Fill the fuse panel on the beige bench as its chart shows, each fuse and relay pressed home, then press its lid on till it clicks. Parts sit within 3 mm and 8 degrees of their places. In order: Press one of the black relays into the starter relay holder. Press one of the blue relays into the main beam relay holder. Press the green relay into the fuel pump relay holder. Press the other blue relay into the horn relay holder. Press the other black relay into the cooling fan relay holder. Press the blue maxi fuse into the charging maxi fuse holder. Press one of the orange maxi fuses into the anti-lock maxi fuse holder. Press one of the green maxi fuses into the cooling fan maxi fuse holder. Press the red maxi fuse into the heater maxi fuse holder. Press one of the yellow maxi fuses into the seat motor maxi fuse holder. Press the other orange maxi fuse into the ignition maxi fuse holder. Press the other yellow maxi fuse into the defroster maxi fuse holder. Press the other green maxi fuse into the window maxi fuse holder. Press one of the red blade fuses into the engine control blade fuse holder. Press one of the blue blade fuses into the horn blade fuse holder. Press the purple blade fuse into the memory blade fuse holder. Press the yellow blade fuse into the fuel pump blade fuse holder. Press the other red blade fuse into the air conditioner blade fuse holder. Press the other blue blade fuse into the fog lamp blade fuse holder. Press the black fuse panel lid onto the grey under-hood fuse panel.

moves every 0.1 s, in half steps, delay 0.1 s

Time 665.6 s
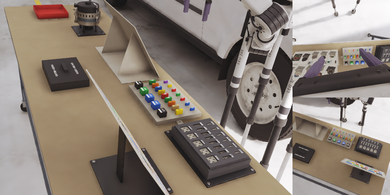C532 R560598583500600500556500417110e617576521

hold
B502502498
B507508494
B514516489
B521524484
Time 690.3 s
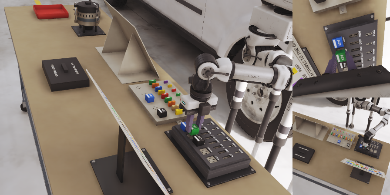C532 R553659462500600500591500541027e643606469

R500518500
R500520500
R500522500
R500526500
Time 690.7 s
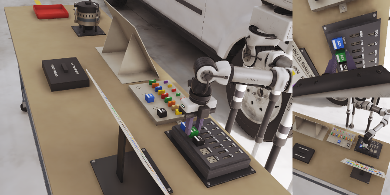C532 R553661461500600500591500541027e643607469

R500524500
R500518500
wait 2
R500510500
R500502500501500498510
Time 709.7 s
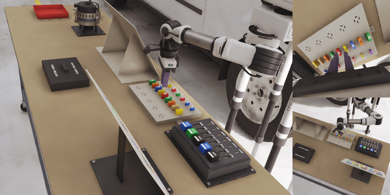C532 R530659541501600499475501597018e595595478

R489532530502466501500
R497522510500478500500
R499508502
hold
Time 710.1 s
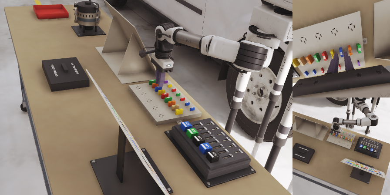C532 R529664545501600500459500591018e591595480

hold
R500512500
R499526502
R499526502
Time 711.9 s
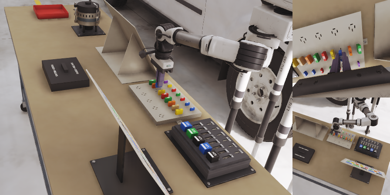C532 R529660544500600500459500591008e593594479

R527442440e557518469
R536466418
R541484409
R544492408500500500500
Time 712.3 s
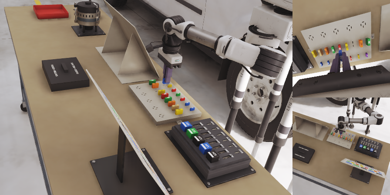C532 R537651525500600500459500591008e609597472

R545498406
R543500405e591508487
R542500407e584504494
R544500408e581508497
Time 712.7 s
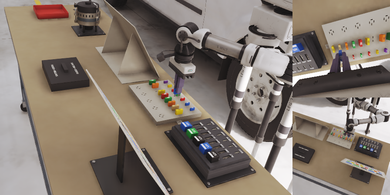C532 R546651507500600500459500591008e629599469

R543500405
R543500405
R544502408
R542500407
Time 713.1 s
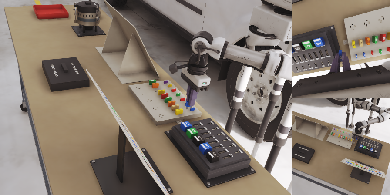C532 R555651486500600500459500591008e645603470

R543500405
R543500405
R542500407
R544500408
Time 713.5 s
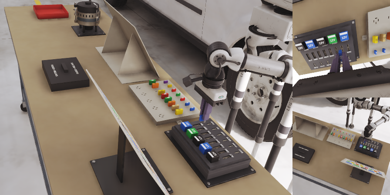C532 R565651466500600500459500591008e655605471

R544502408
R542502407
R540508410
R537514420
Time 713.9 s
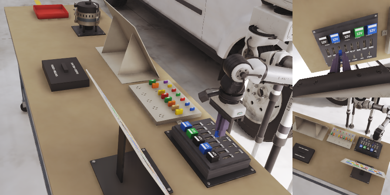C532 R574652445500600500459500591008e660608473

R526524446
R512532473
R503522490
hold
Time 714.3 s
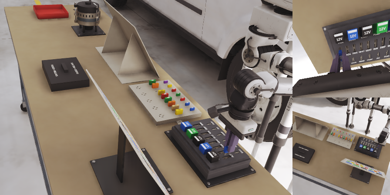C532 R577657438500600500459500591008e661610473

hold
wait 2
R500504500
R500508500
R500514500
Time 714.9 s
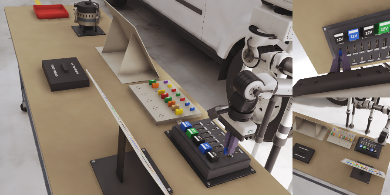C532 R577658438500600500459500591008e661611473

R499516502
R499520502
R500522500
R500524500
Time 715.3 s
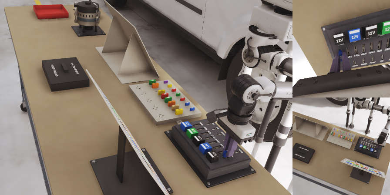C532 R578661438500600499459501591008e661612472

R500524500
R500524500
hold
hold
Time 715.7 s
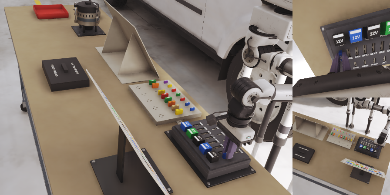C532 R578663438500600499459501591008e661613472

R499508502
R499502502503500499510
R499500502503500499506
hold
hold
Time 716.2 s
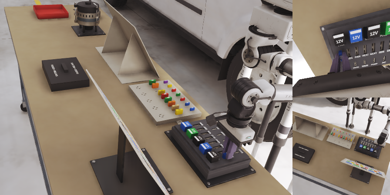C532 R577663438500600500459500591014e661613472

hold
hold
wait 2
R498478504
R493460512499500502504e497488501
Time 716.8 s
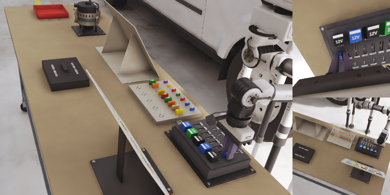C532 R577661438500600500459500591014e661612472

R478468547
R462488582
R453498597
R454500600501500498500
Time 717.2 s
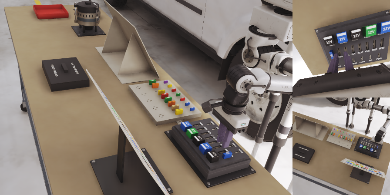C532 R570657453500600500459500591018e659610472

R454500600
R453500602
R452500601
R452500601
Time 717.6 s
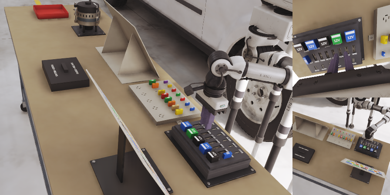C532 R560657475500600500459500591018e651607470

R453500602e440494489
R453500602
R453502602
R454502600
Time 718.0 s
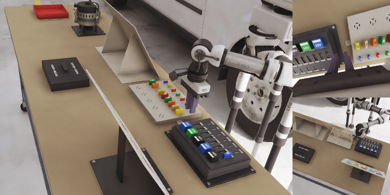C532 R550657498500600500459500591018e636605468

R454510596
R458520589
R472530562
R484534535
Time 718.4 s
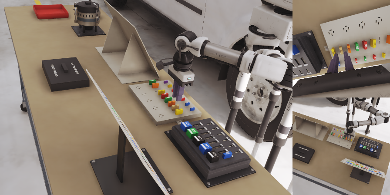C532 R541661516500600500459500591018e619603469

R493524512
R498508504
hold
hold
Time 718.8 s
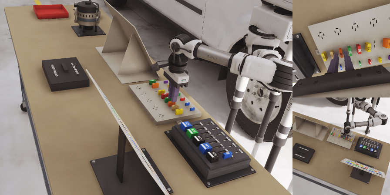C532 R541664518500600500459500591018e618604469

R500512500
R500526500
R500526500
R499518497
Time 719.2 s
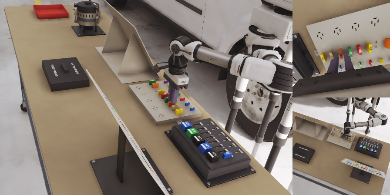C532 R541668518500600500459500591018e617606468

R500508500
R500502500
hold
R500500500500500500482
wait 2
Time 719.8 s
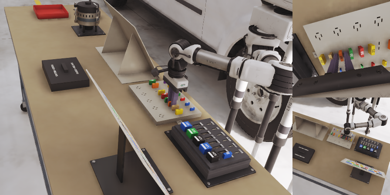C532 R541669518500600500459500591018e617606468

hold
hold
hold
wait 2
R500480500
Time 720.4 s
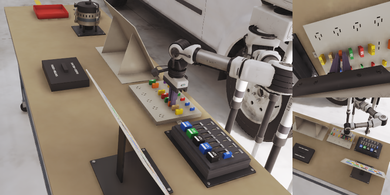C532 R541669518500600501459500591008e617606468

R502456496
R506436485e517478502
R514428469e530478502
R527442444
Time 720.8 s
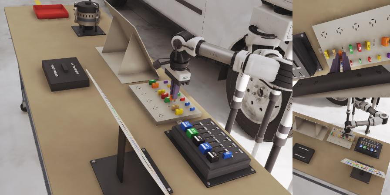C532 R543655513500600500459500591008e621602469

R536462422
R540480410
R543492410
R543498410
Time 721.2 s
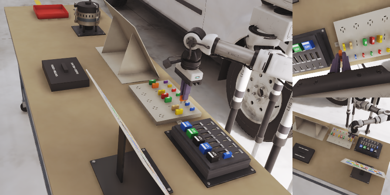C532 R552651493500600501459499591008e637603469

R544500408
R542502407
R541502409
R541500409
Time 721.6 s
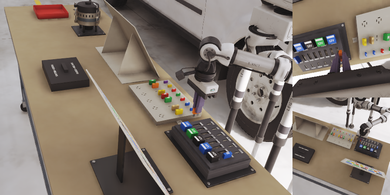C532 R560651476500600501459499591008e650606470

R543500410
R543500410
R541502409e527494509
R539508412e526486511
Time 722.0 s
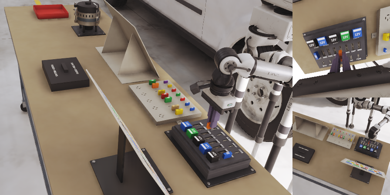C532 R569651456500600501459499591008e657607472

R536514422e519494508
R525524448
R511530474
R505522491
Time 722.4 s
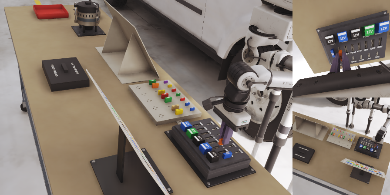C532 R575656444500600501459500591008e660608473

hold
hold
hold
R498504499
R498508499
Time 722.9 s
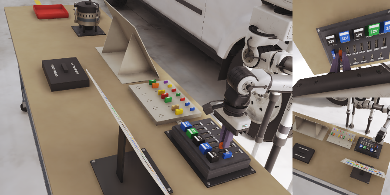C532 R575657443500600500459500591008e660608473

R500512500
R500516500
R500520500
R500522500
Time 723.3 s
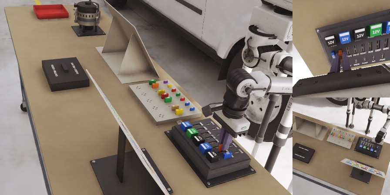C532 R575660443500600500459500591008e660610473

R500526500
R500526500
hold
R500520500
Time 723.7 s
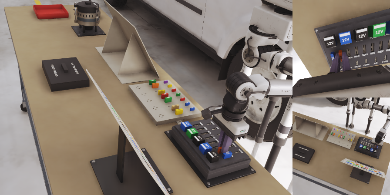C532 R575663443500600500459500591008e661611472

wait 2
R500508500
R500500500500500500510
R500500500500500500506
hold
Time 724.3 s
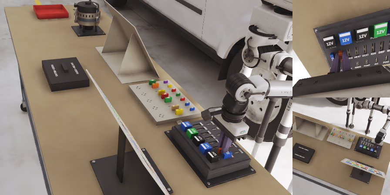C532 R575663443500600500459500591008e661611473

hold
hold
hold
hold
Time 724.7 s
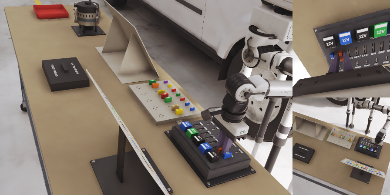C532 R575663443500600500459500591014e661611473

hold
R499478502
R495462509
R482470538
R467488571500500500504
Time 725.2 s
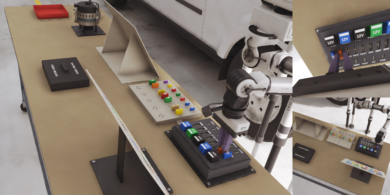C532 R573657447500600500459500591014e660608473

R459496587
R456498592
R458500593
R458502593
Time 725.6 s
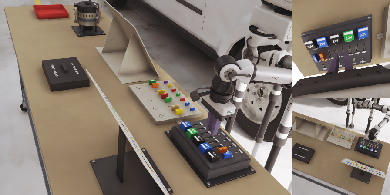C532 R565657464500600499459501591018e655605472

R456500592
R456500592
R457500590
R459500591
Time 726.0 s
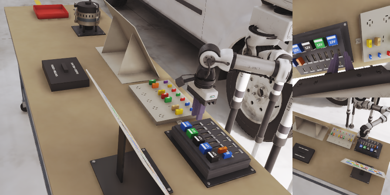C532 R556657484500600499459501591018e644602470

R458500593e433492494
R456500592
R456502592
R459504591
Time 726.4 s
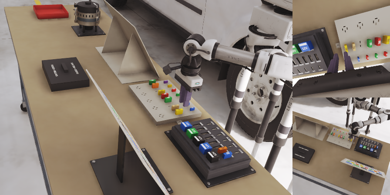C532 R547657504500600499459501591018e628599469

R459512587
R464520578
R477530553
R488532527
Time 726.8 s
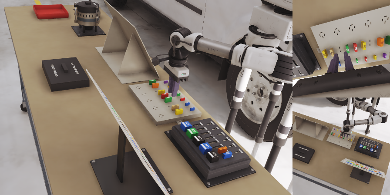C532 R538660522500600500459501591018e613598471

R495522509
hold
R500500500
hold
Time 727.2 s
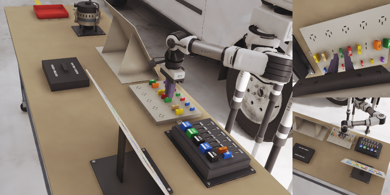C532 R537664525500600500459500591018e611599471

R500502500
R500514500
R500524500
R500524500
R500518500
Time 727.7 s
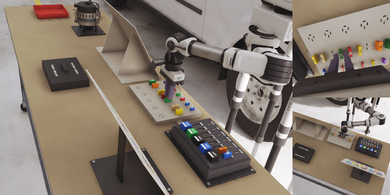C532 R537667525500600500459500591018e611601471

R500510500
hold
hold
R500500500500500500482
hold
